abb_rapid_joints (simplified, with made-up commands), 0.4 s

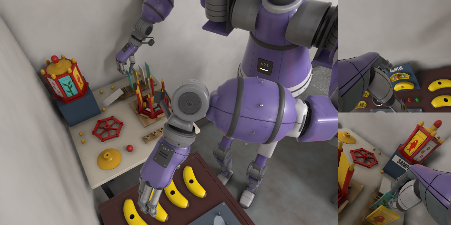R joints 102 130 -120 114 58 -17 26, 204 -564 917, 8 -3 -100, 92 -38 8, 4, tips 15 37 124, 24 56 126, 7 56 125, -10 41 66. L joints 110 16 -84 80 -123 81 -115, 605 -7 1113, 0 0 -100, -100 0 0, 96, tips 15 12 123, 21 -106 124, 4 -106 125, -13 -107 122. Torso joints 488. Base. Camera 759 192 1632, -48 -46 -75, -61 79 -8
T_ROB_R: MoveAbsJ [102.1,129.8,-119.6,113.9,58.4,-16.7,26.0], v10, fine, tool0;
T_ROB_R: g_MoveTo 4.4;
T_ROB_R: Set_thumb [15.0,36.6,124.4];
T_ROB_R: Set_index [23.6,56.2,125.7];
T_ROB_R: Set_middle [6.6,55.9,125.4];
T_ROB_R: Set_ring [-10.0,40.6,65.9];
T_ROB_L: MoveAbsJ [110.4,16.3,-83.7,80.4,-122.5,80.8,-115.0], v10, fine, tool0;
T_ROB_L: g_MoveTo 96.0;
T_ROB_L: Set_thumb [15.0,12.0,123.1];
T_ROB_L: Set_index [21.1,-105.7,124.2];
T_ROB_L: Set_middle [3.9,-106.2,125.3];
T_ROB_L: Set_ring [-12.6,-106.9,121.5];
Set_torso [488.0];
Set_base [0.0,0.0,0.0];

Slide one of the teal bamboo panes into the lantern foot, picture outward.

T_ROB_R: MoveAbsJ [98.0,130.8,-114.7,116.2,61.3,-17.4,25.6], v50, fine, tool0;
T_ROB_R: g_MoveTo 0.0;
T_ROB_R: Set_thumb [17.9,63.1,112.9];
T_ROB_R: Set_index [20.9,40.8,120.3];
T_ROB_R: Set_middle [4.8,41.7,119.0];
T_ROB_R: Set_ring [-10.0,40.6,63.9];
T_ROB_L: MoveAbsJ [110.4,16.4,-83.7,80.5,-122.5,80.8,-115.0], v10, fine, tool0;
